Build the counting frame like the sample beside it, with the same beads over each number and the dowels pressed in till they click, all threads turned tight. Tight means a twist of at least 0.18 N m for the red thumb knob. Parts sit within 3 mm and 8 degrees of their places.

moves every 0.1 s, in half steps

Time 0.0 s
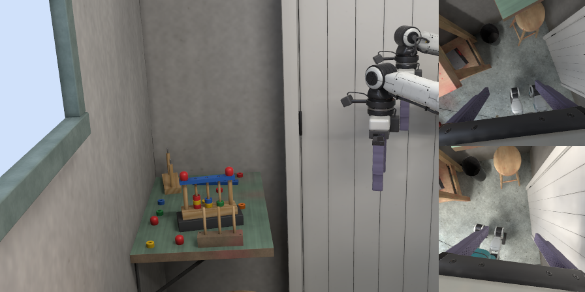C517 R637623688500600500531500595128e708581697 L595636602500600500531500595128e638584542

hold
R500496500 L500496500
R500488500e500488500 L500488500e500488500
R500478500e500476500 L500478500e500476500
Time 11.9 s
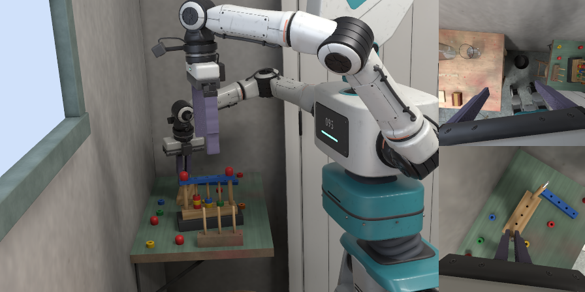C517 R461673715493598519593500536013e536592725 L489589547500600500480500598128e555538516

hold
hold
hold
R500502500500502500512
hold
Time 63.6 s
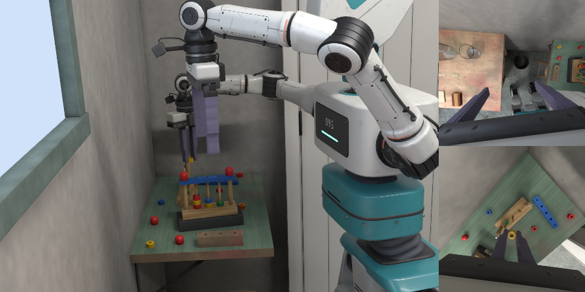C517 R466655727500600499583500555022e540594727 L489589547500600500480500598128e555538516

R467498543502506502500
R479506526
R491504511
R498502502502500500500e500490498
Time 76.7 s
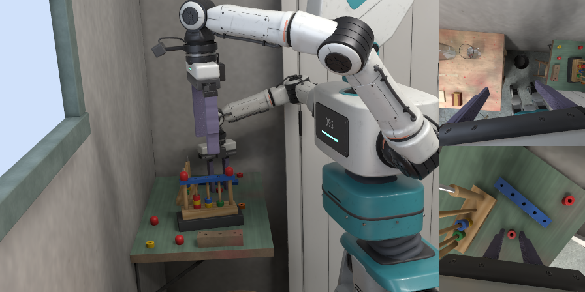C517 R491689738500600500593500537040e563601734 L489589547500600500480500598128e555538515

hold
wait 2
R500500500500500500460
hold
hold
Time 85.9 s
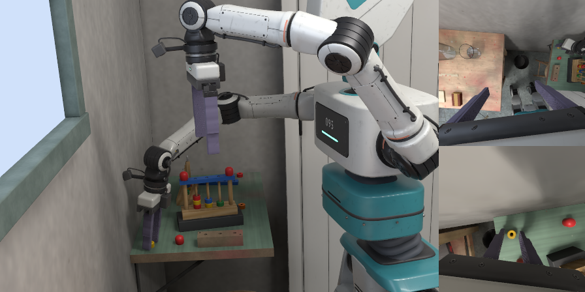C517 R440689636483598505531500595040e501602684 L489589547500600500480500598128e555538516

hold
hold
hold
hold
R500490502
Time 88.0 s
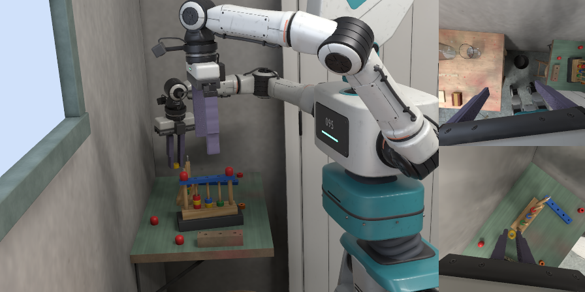C517 R456655710491598515588501547022e534592723 L489589547500600500480500598128e555538515

R523466611502528498500
R521478605502524500500
R520496595502520500500
R515514572502514500500
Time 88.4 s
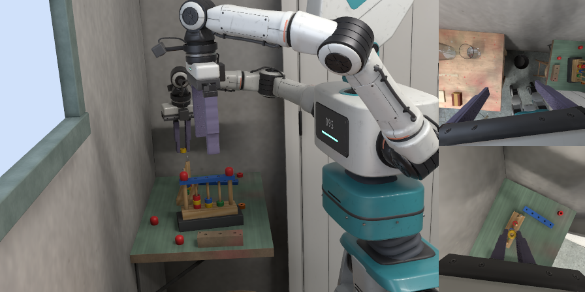C517 R462649737496598517597500526022e539592726 L489589547500600500480500598128e555538515

R508530539502510500500
R502530516502506500500
R500514504
hold
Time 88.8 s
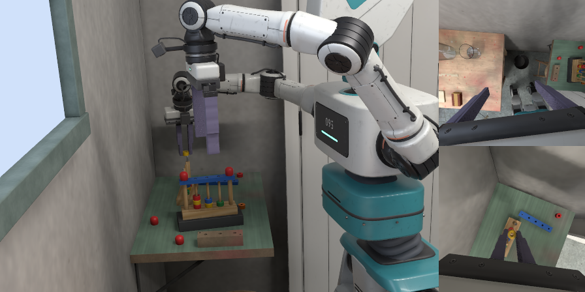C517 R463654742496598518598500521022e540594727 L489589547500600500480500598128e555538515

hold
hold
R499512494
R501524490498500500500
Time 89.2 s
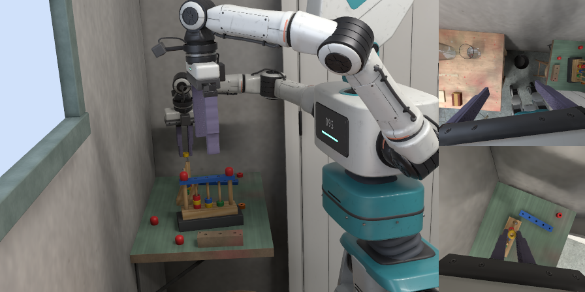C517 R463656741496598518598500521022e540594727 L489589547500600500480500598128e555538516

R501528492
R500526498
R500528500
R502532500
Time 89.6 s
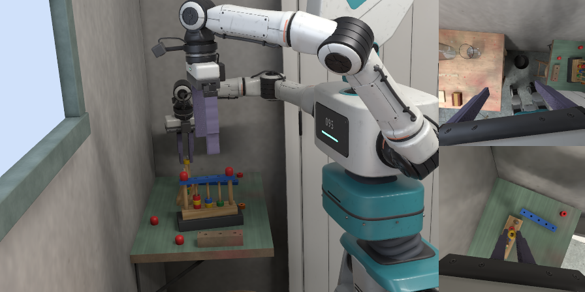C517 R463662741496598517598500521022e540595727 L489589547500600500480500598128e555538516

R502544500
R500554500e500504498
R500558500e498504498
R500554500e496506496
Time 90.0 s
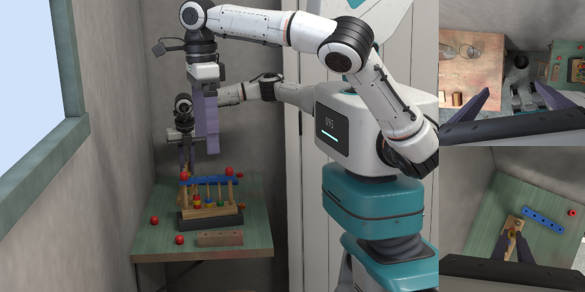C517 R463674741497598517598500521022e540596727 L489589547500600500480500598128e555537515

R500544500e496506498
R498530500
R500516500
hold
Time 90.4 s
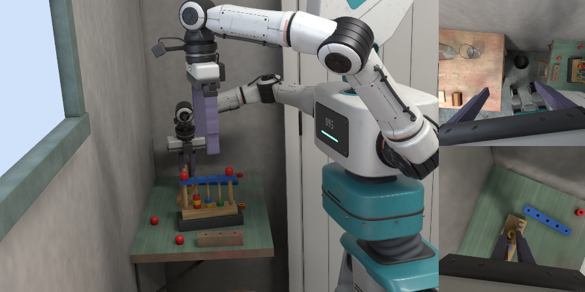C517 R463680741496598517598500521022e539597726 L489589547500600500480500598128e555538515

hold
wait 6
R502500500500500500518
hold
hold
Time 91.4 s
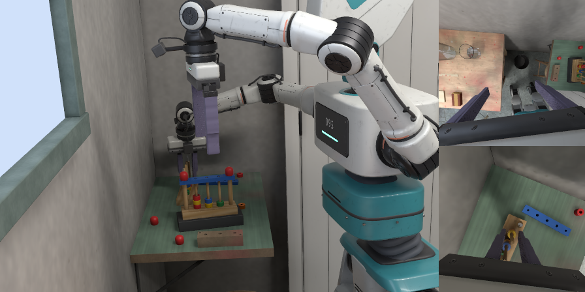C517 R463680741496598517598500521040e539597726 L489589547500600500480500598128e555538516

hold
R498486500
R500466500
R500442500
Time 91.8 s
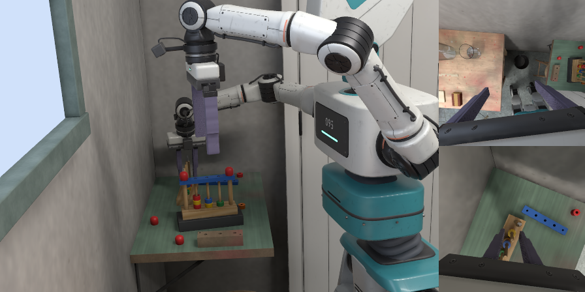C517 R463675741496598517598500521040e540597727 L489589547500600500480500598128e555538516

R500422500
R504408504500502500500
R515402512500508500500
R536430526500516500500
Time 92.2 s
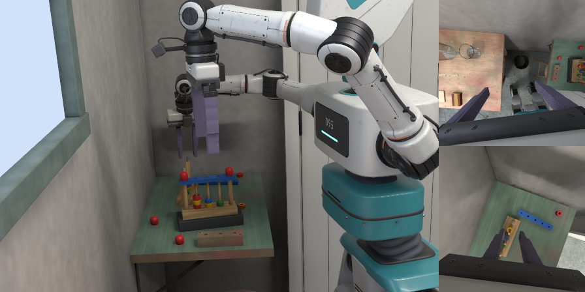C517 R465654743496598517599501517040e542594728 L489589547500600500480500598128e555538516

R563482547500524498500
R580528559500532498500
R580550561500536500500
R579558556500536500500
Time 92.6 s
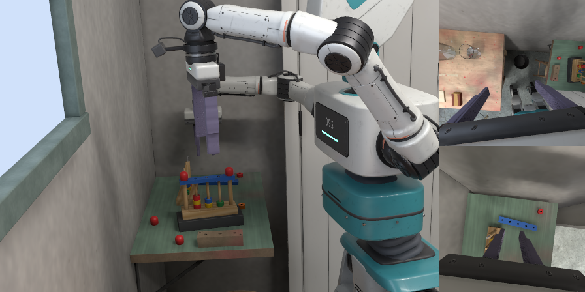C517 R482661755501599517600501492040e554598732 L489589547500600500480500598128e555538516

R577558556500538498500
R577558556500538498500e548518505
R577558556500536500500e548522505
R571554552500532500500
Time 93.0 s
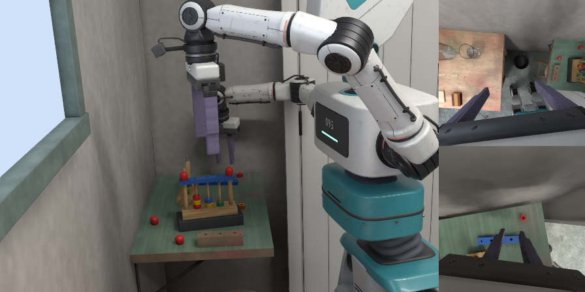C517 R500674768506599516593500464040e566602734 L489589547500600500480500598128e555538516

R562548545500524500500
R551538535500516500500
R537528528500510500500
R522518516500506500500
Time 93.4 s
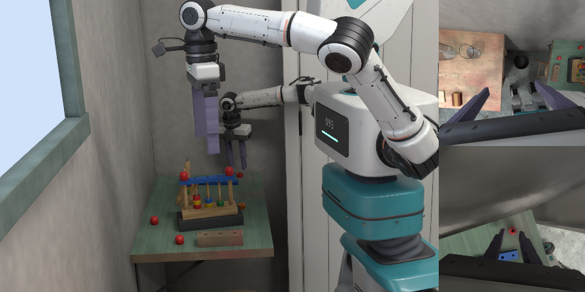C517 R509681775508599515589500454040e572603734 L489589547500600500480500598128e555538515

R509508507
hold
hold
R498514500
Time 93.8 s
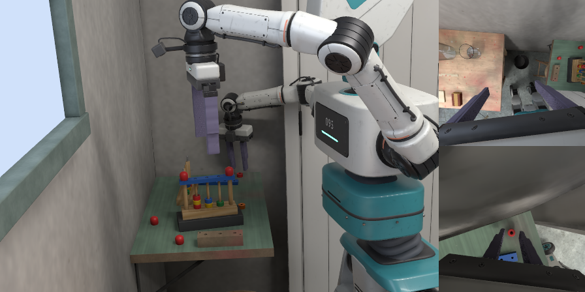C517 R510682775508599515588500453040e572603734 L489589547500600500480500598128e555538515

R498530500
R500532500
R500526500
R500514500
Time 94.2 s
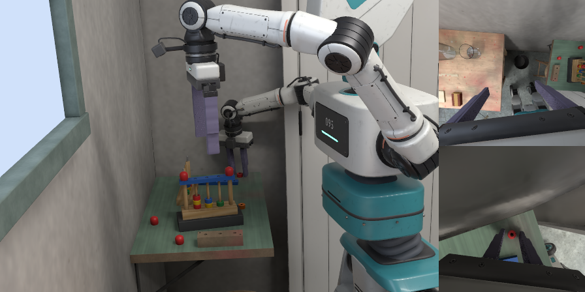C517 R510689776508598515588500453040e570603734 L489589547500600500480500598128e555538515

hold
R500500500
hold
R500500500500500500460
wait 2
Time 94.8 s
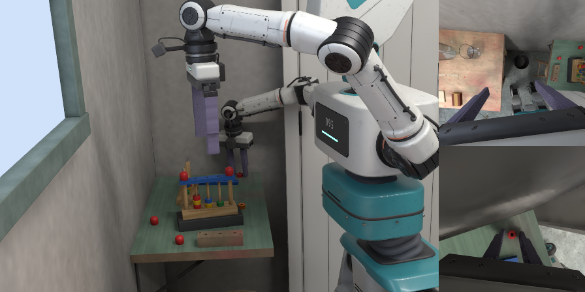C517 R510689775508599515588500453034e570603734 L489589547500600500480500598128e555538515

hold
hold
hold
R498496500
R492482495
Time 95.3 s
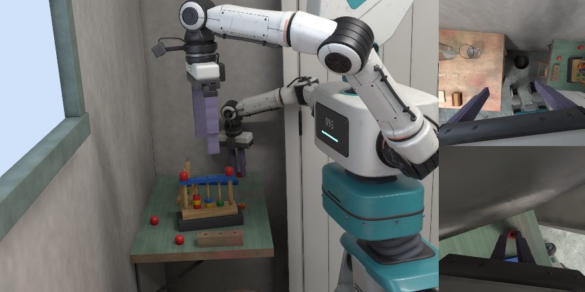C517 R510688775508599515588500453022e570603734 L489589547500600500480500598128e555538515

R483466486500498500500
R463456472500496500500
R442448460500496500500
R429442450500494498500
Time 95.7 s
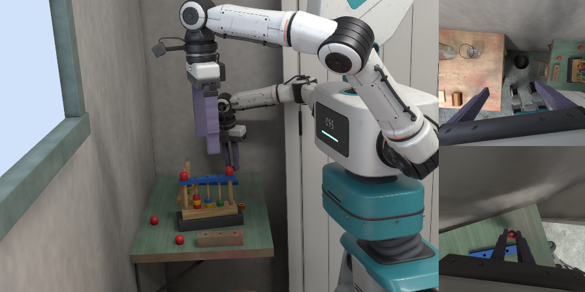C517 R502679770507599515589500455022e567601734 L489589547500600500480500598128e555538516

R421438444500490498500
R418436441500490500500
R418434441500490500500
R418434441500490500500
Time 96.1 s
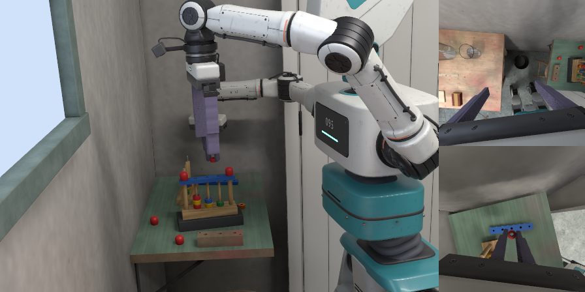C517 R484665757507598516593500462022e553598732 L489589547500600500480500598128e555538516

R419438443500490500500
R425446448500492500500e433470471 Le500500500
R435458453500494500500e439470470
R451482467500496502500e458484478
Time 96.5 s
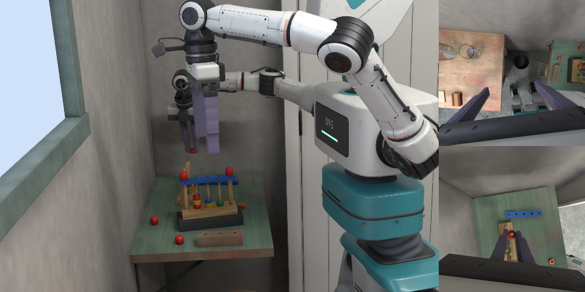C517 R467652745506598516595499468022e538592725 L489589547500600500480500598128e555537515

R470510479e475496485
R487514491
hold
R500500500
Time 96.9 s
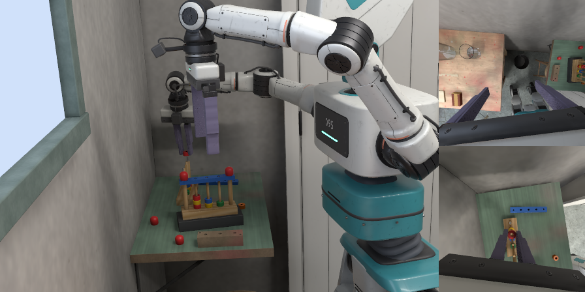C517 R463654742505599516595500469022e534591723 L489589547500600500479500598128e555538516

hold
R500502500
R498512496
R499522494
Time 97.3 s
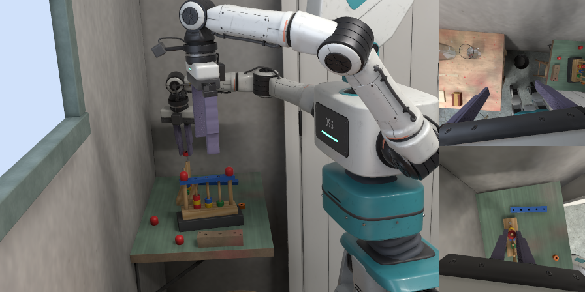C517 R463655742505599516595500469022e534591723 L489589547500600500480500598128e555538516

R499524494
R498524498
R500524500
R500526500
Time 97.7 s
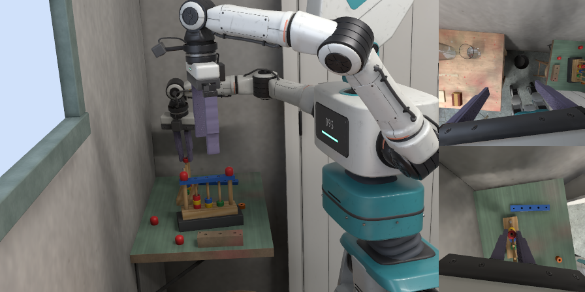C517 R463660741505599516595500469022e534593723 L489589547500600500480500598128e555538516

R502536500
R500544500
R500548500
R500548500
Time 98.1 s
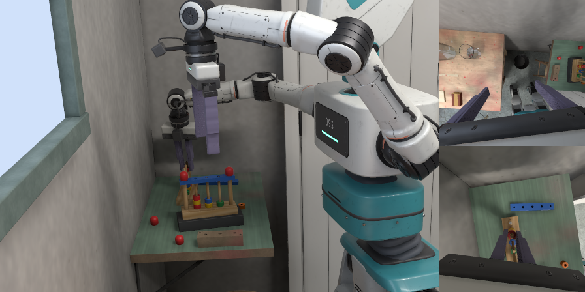C517 R463670741506599516595500469022e534595723 L489589547500600500480500598128e555538516

R500538500
R500526500500498500500
R500514500
R500504500500500500500
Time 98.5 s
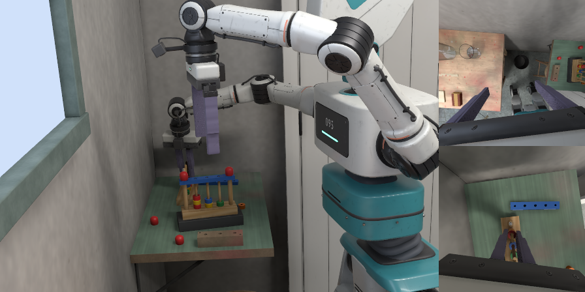C517 R463676741505599516595500469022e533597723 L489589547500600500480500598128e555538516

R500500500
hold
R500500500500500500520
hold
hold
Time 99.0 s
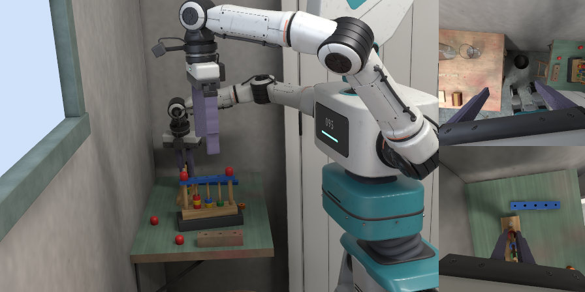C517 R463676741505599516595500469032e533597723 L489589547500600500480500598128e555538516

hold
hold
hold
R500496500
R500476500
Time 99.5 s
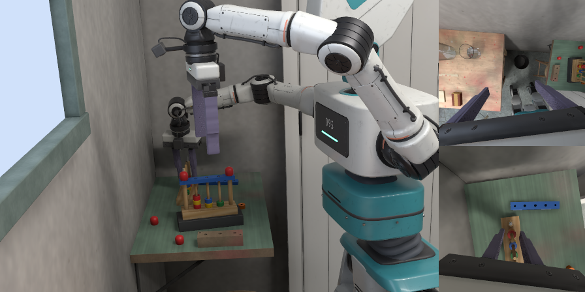C517 R463675741506598516595500469042e533597723 L489589547500600500480500598128e555538516

R500454500
R500430500
R500412500500502500500
R504400502500510500500
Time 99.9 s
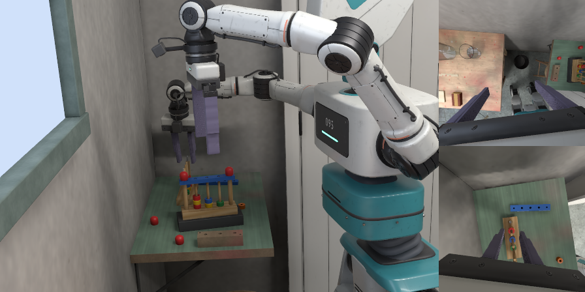C517 R463658741505599516595500468042e534594724 L489589547500600500480500598128e555538516

R511404507498522500500e498470496
R532464523494548501500
R552530538494572503500
R556568542493584505500
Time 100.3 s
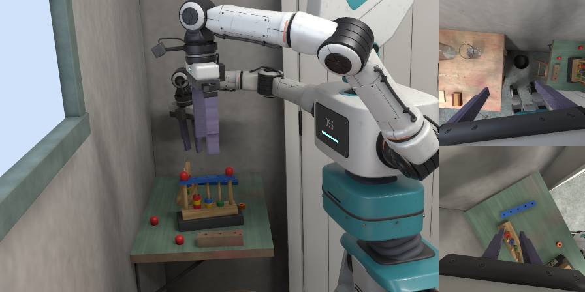C517 R472655747508599509573500432042e538592725 L489589547500600500480500598128e555538516

R549576535493588509500
R543578533495590512500
R541576532495586510500
R539572532497574510500
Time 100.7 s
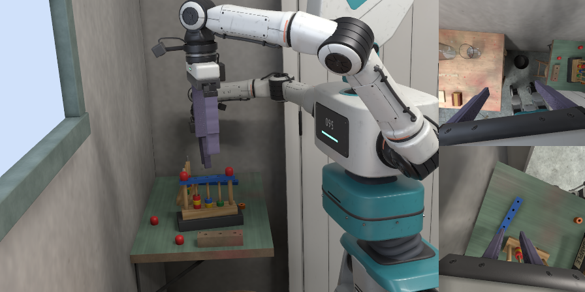C517 R480670754505600501522500402042e548597730 L489589547500600500480500598128e555538516

R535566530499562508500
R530552523499542506500
R520536516502524504500
R509518507502512502500
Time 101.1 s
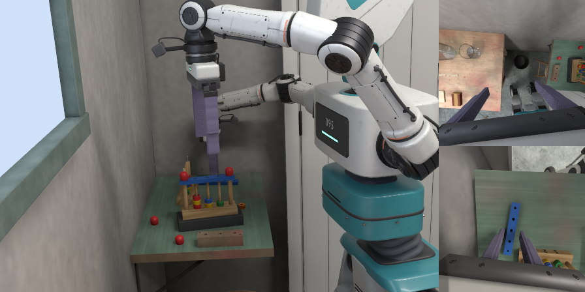C517 R487682759500600500486500401042e555599732 L489589547500600500480500598128e555538516

hold
hold
R500514500
R500530502
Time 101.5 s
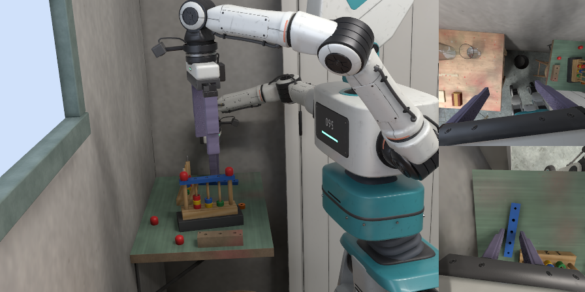C517 R487685759500600500486500401042e555599732 L489589547500600500480500598128e555538516

R500532502
R500526500
R500514500
hold
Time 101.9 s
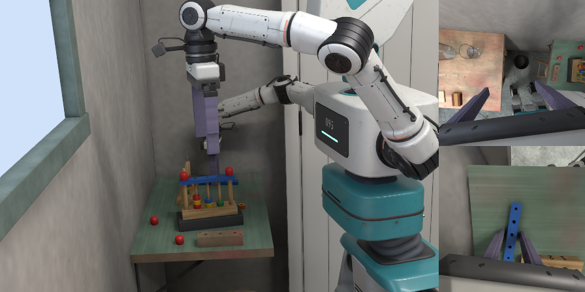C517 R487689759500600500486500401042e553600732 L489589547500600500480500598128e555538516

hold
R500500500500500500460
R500500500500500500460
R500500500500500500460
hold
R500500500500500500475
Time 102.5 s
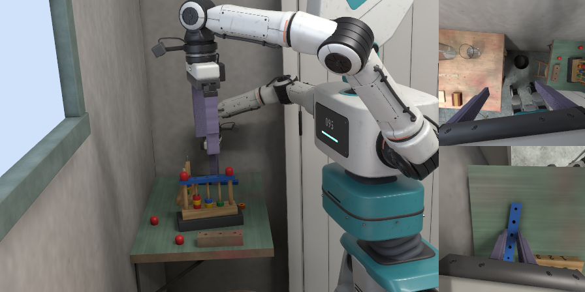C517 R487689759500600500486500401025e553600732 L489589547500600500480500598128e555538516

hold
R500496500
R500480500
R498458500
R498432498
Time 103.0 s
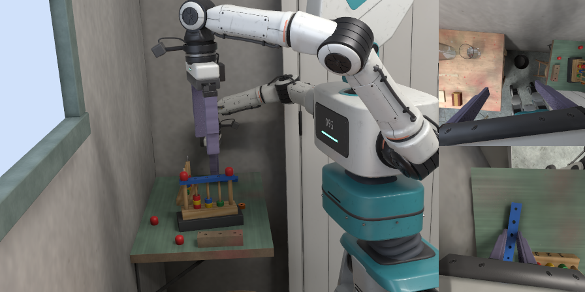C517 R487685759500600501486500401025e555599732 L489589547500600500480500598128e555538516

R500410500
R502392500498496500500
R500388498498486498500
R488404483500454498500
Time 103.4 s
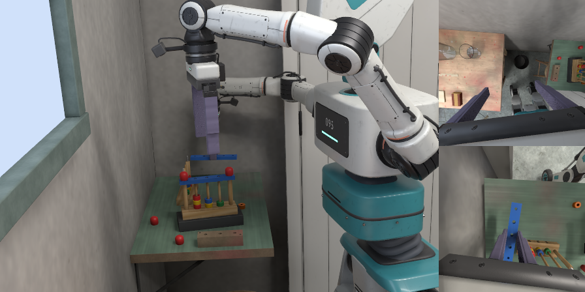C517 R487662759499600500491500400025e557598733 L489589547500600500480500598128e555538516

R476426463502420498500
R467456452502406498500
R463482446500404500500
R463498446498404500500
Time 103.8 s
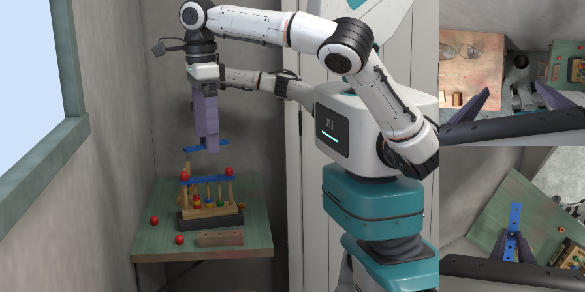C517 R480651750500600501555501416025e552597731 L489589547500600500480500598128e555538516

R463504446498404500500
R460506442500404500500e471486489 Le500498500
R460508442500410500500
R465506450500432502500
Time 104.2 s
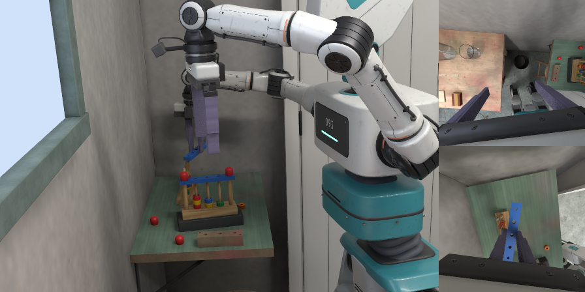C517 R471652737500600500596500474025e546594729 L489589547500600500480500598128e555537516

R474510461500456500500
R484504478498478500500
R495500493
hold
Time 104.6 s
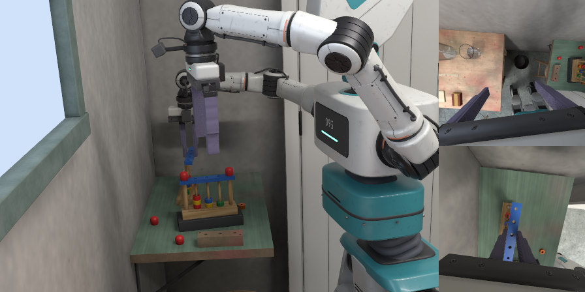C517 R468653732500600500600500494025e542594728 L489589547500600500480500598128e555537516

R502500500500500500500
R498500500
R490502501502500500500
R482504502
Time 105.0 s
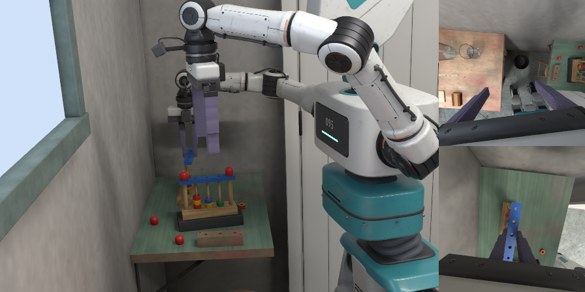C517 R467653732500600500600500494025e542594727 L489589547500600500480500598128e555537516

R478508502502498500500
R478512502
R488514503
R496512502
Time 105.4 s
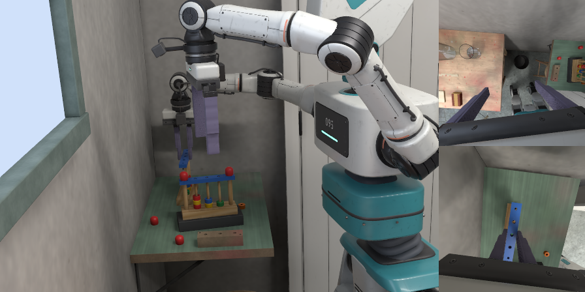C517 R463656732500600501600500495025e538593725 L489589547500600500480500598128e555537516

R500510500
R500508500
R500508500
R500510500
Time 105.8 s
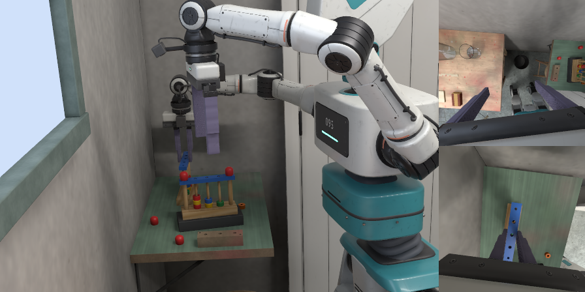C517 R463658732500600501600500495025e538594725 L489589547500600500480500598128e555537516

R500510500
R500510498
R500510498
R500510500
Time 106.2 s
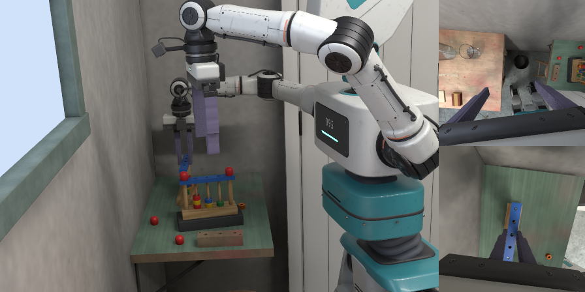C517 R463660732500600501600500495025e538594725 L489589547500600500480500598128e555537516

R500510500
R500510500
R500508500
R500506500
